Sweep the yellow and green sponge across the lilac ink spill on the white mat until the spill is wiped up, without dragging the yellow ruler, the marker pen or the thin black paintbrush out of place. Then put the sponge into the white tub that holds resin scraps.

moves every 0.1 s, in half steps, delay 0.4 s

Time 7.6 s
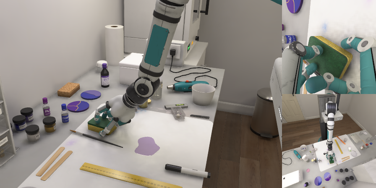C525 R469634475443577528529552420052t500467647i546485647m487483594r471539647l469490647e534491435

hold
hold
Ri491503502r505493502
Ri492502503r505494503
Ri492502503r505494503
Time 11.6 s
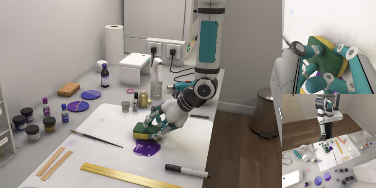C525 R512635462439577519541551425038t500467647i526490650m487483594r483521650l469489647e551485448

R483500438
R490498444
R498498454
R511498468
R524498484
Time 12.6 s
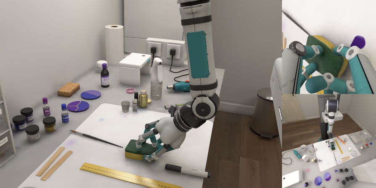C525 R509635437439577519541552425038t500467647i526490650m487483594r483521650l469489647e536486435

R522500564
R522500564
R521496562
R522488558
R522478552
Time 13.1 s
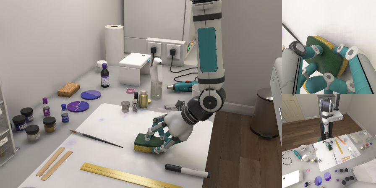C525 R515635450439577519541551425038t500467647i525490650m487483594r483521650l469490647e549486447

R522462547
R523448545
R530444546
R534446549
R534456549
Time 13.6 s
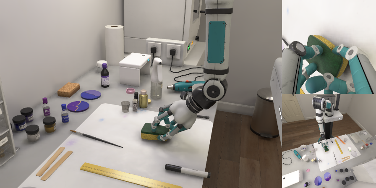C525 R522631467439577519541552425038t500467647i525490650m487483594r483521650l469490647e562481453

R529466543
R518482525
R507494508
hold
hold
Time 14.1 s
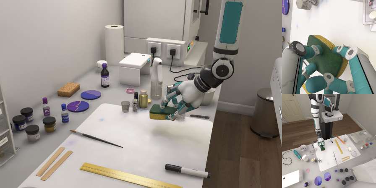C525 R529619479439577519541552425038t500467647i525490650m487483594r483521650l469490647e575470452

hold
hold
R500498496
hold
hold
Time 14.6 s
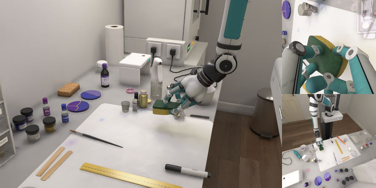C525 R530618481439577519541551425038t500467647i525490650m487483594r483521650l469490647e576470452

hold
R509480512490516502500
R517460528478534504500
R522454536468548506500
R525456538462558508500
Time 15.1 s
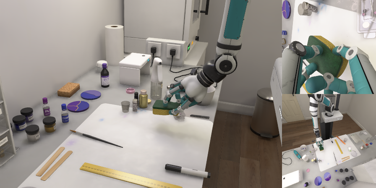C525 R530618481439577519541551425038t500467647i525490650m487483594r483521650l469490647e575470452

R525460538459564509500
R525466538459566511500
R525472538459568511500
R524474536459568511500
R524478536459568511500
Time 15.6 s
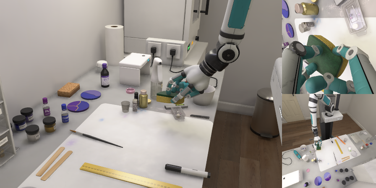C525 R535608489443579522505530405038t500467647i525490650m487483594r483521650l469490647e581461446

R524480536460570513500
R522482536463570514500
R523484534464568513500
R523486534466566513500
R522488535468566512500
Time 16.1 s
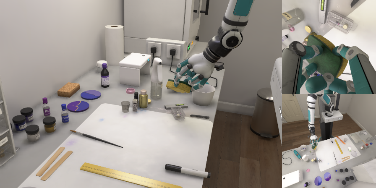C525 R542601500450583526440488421038t500467647i525490650m487483594r483521650l469490647e585457443

R519490533468564512500
R521492533469564514500
R522494535471564513500
R522494535473564512500
R522494536473564512500
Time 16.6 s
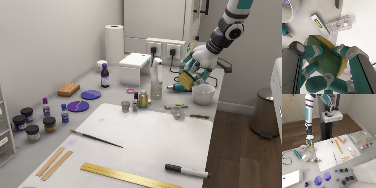C525 R548598509456585528411464470038t500467647i525490650m487483594r483521650l469490647e587456443

R522496536473564514500
R521498539473564514500
R522498541475564514500
R523500545475564514500
R525502548475566514500
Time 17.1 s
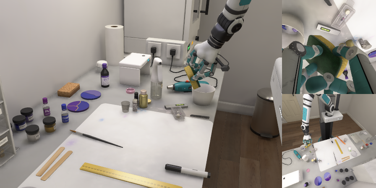C525 R554597519462588529418454533038t500467647i525490650m487483594r483521650l469490647e589458445

R526504552477564513500
R527506554480562514500
R524508553485548510500
R520508548491528505500
R514504531497514503500
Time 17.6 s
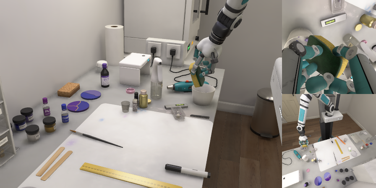C525 R560598532468590529459460582038t500467647i525490650m487483594r483521650l469490647e590464450

hold
R500496500
hold
hold
hold
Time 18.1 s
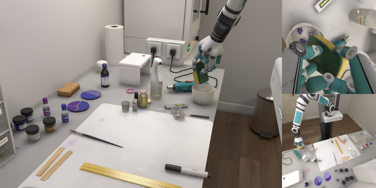C525 R565601544471591529488467594038t500467647i525490650m487483594r483521650l469490647e592469456

R506518498
R509540496
R511556494
R510558492
R509554490500500500500
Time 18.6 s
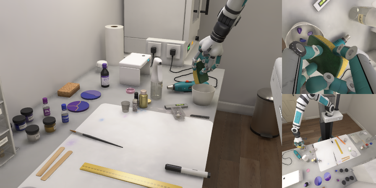C525 R565601544471591529488467594038t500467647i525490650m487483594r483521650l469490647e592470456

R507546491
R507536491
R506526493500500500500
R503512497
hold
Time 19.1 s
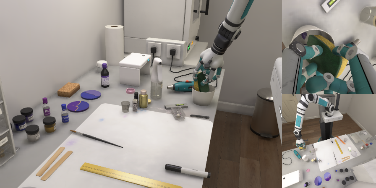C525 R568615543471591529488467594038t500467647i525490650m487483594r483521650l469490647e593479462

R501498497
hold
hold
hold
Ri509499499r496508499
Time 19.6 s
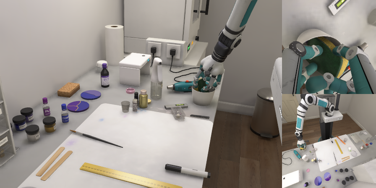C525 R568620542471591528488467594038t500467647i525490650m487483594r483521650l469490647e593481463

hold
Ri509499498r496508498
Ri508498498r496507498
Ri510498498r495508498
Ri511497499r494510499
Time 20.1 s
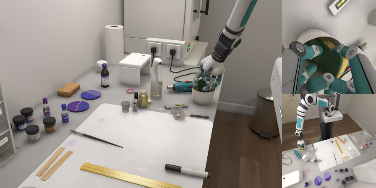C525 R569621542471591528488467594043t500467647i533488650m487483594r479527649l469490647e593481463

Ri513496499r492511499
Ri513496499r492511499
Rr494508499
hold
hold
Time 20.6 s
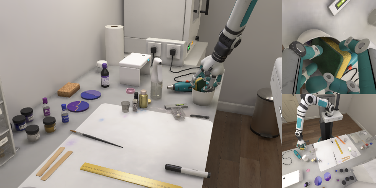C525 R569621542471591528488467594053t500467647i547485647m487483594r471540647l469490647e593481463

hold
R507470491
R515444484
R523424476
R529418470
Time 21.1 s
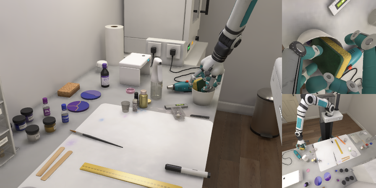C525 R569621542471591528488467594059t500467647i556482647m487483594r465548646l469490647e593481463

R534416466
R537420462
R535432463
R528446468
R518468480
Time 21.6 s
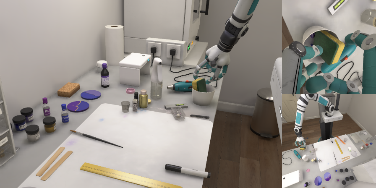C525 R574604537471591529488467594059t500467647i556482647m487483594r465548646l469490647e597466453

hold
hold
hold
hold
hold
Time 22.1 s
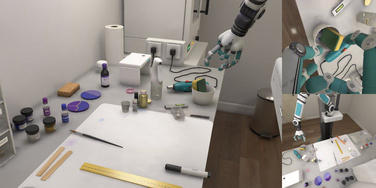C525 R581590529471591529488467594059t500467647i556482647m487483594r465548646l469490647e600456444

hold
hold
hold
hold
hold
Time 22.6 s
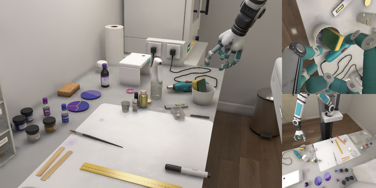C525 R581590529471591528488467594059t500467647i556482647m487483594r465548646l469490647e600457444

hold
hold
hold
hold
hold
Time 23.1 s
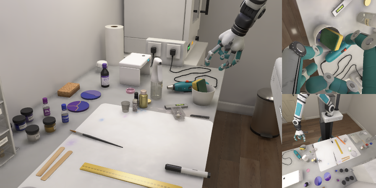C525 R581590529471591528488467594059t500467647i556482647m487483594r465548646l469490647e600457444

hold
hold
hold
hold
hold
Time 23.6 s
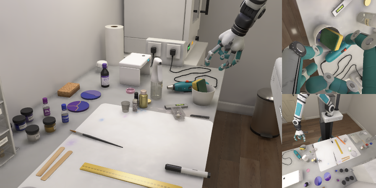C525 R581590529471591528488467594059t500467647i556482647m487483594r465548646l469490647e600457444

done
